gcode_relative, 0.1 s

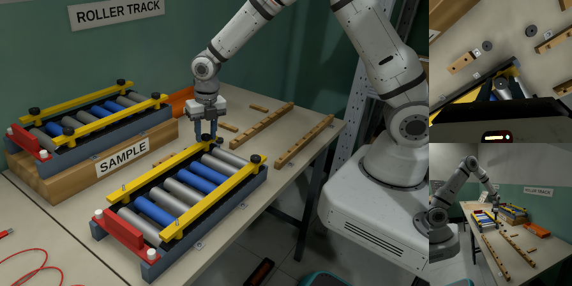R 542 198 103, 0 -1 -100, -43 -90 1, 37. Base. Camera -51 850 622, 55 -65 -52, -75 -66 2

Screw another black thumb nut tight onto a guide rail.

G91 G1 X-0.3 Y0.0 Z0.3 A0.0 B0.0 C-1.9 S36.9
